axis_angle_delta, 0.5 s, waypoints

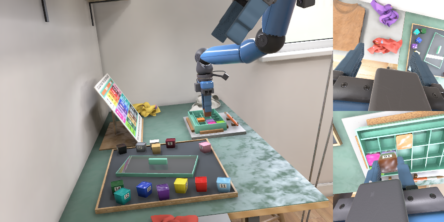R 254 -593 106, 1 0 -100, -16 -99 0, 35. L 495 132 438, 63 -13 -77, -20 -98 0, 94. Camera 750 650 457, -24 -94 -25, -96 27 -10

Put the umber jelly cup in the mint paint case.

right position: -6.2 -6.7 -1.0; rotation: -0.05 0.06 -1.00 2.4; gripper: 2.5
left position: 0.0 0.0 0.0
